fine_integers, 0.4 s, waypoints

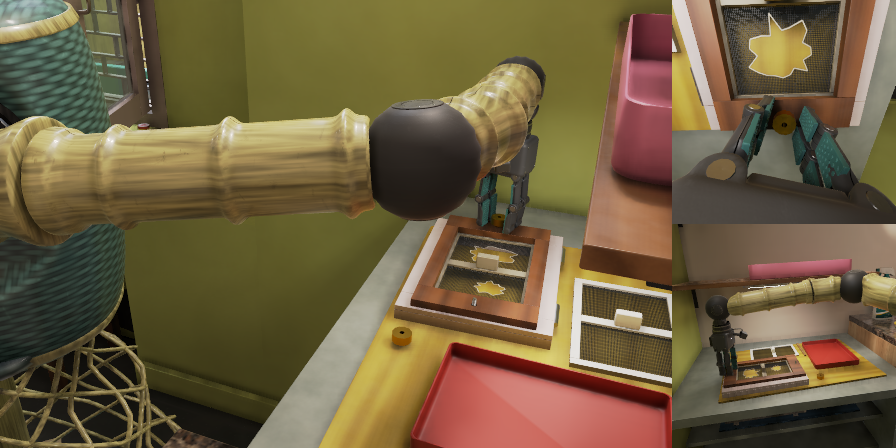R 815 98 65, 0 0 -100, -74 68 0, 36. Camera 456 -902 564, 7 89 -45, 100 -7 0
81520,9810,6529,12644,-28731,9,3625

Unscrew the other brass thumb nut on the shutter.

81466,9895,6633,6929,-30614,-8,3618
